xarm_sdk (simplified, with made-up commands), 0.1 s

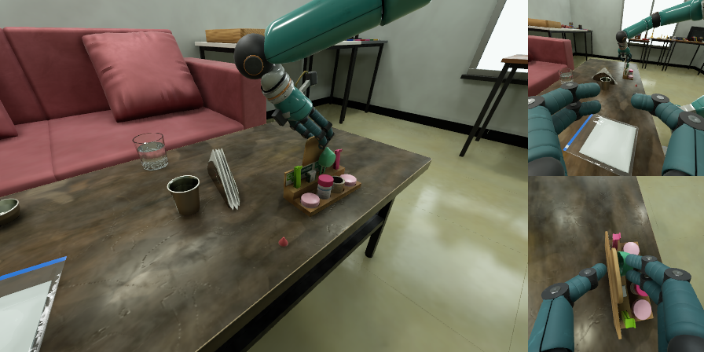R 471 -475 131, -20 -63 -75, -98 13 16, 24, tips 0 -21 145, 12 20 146, -12 20 147. L 480 274 267, 11 -99 -6, -99 -11 4, 34, tips 0 26 130, 12 -25 131, -12 -25 130. Base. Head -39 32. Camera 154 -56 340, 66 -54 -52, -63 -78 0
right.set_servo_cartesian([471.2, -475.4, 131.2, 168.3, -39.7, -89.8])
right.set_gripper_position(160)
right.move_thumb(0.0, -20.7, 145.4)
right.move_index(11.5, 20.0, 146.3)
right.move_middle(-11.5, 20.3, 146.9)
left.set_servo_cartesian([480.2, 274.3, 267.3, 147.0, -85.7, -50.8])
left.set_gripper_position(229)
left.move_thumb(0.0, 25.9, 129.7)
left.move_index(11.5, -25.4, 130.6)
left.move_middle(-11.5, -24.9, 130.4)
base.move(0.0, 0.0, 0.0)
head.move(-39.0, 31.6)

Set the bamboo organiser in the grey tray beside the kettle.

right.set_servo_cartesian([471.0, -477.2, 128.3, 168.4, -39.6, -89.9])
right.set_gripper_position(161)
right.move_thumb(0.0, -20.7, 145.5)
right.move_index(11.5, 20.4, 146.3)
right.move_middle(-11.5, 20.6, 147.0)
left.set_gripper_position(232)
left.move_thumb(0.0, 25.8, 129.7)
left.move_index(11.5, -25.9, 130.7)
left.move_middle(-11.5, -25.0, 130.3)
